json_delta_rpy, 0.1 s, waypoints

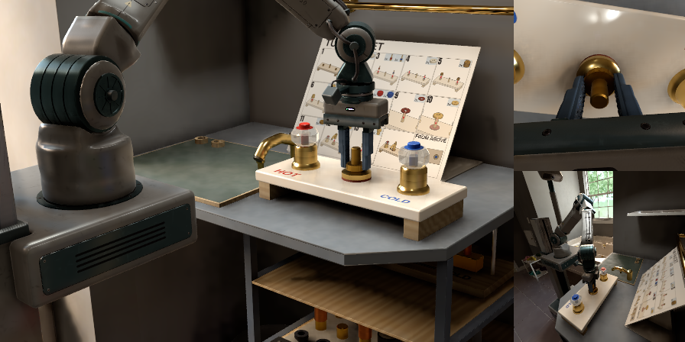R 531 -175 92, 0 0 -100, -21 98 0, 32. Base. Camera -558 -961 496, 69 66 -30, 68 -73 -4

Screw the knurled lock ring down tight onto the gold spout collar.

{"arm": {"position": {"x": 0.6, "y": -0.3, "z": 0.2}, "rotation": {"roll": -0.1, "pitch": -0.1, "yaw": 0.3}, "grip": 0.41}, "base": {"forward": 0.4, "left": 0.0, "turn_left": 0.0}}
